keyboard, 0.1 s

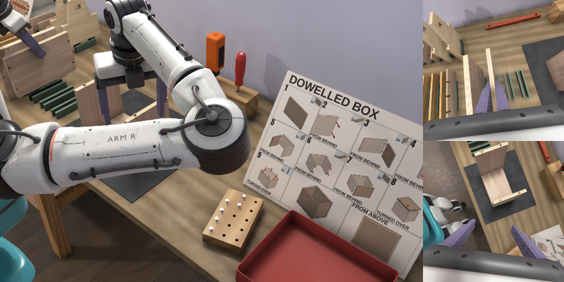R -158 583 768, -7 98 18, 94 0 34, 104. L -502 663 1178, 27 90 35, 73 5 -69, 12. Base. Camera 812, 1 65 76, 100 -1 0

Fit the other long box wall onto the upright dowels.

L> d6 r6 s3 i3 e2 x12
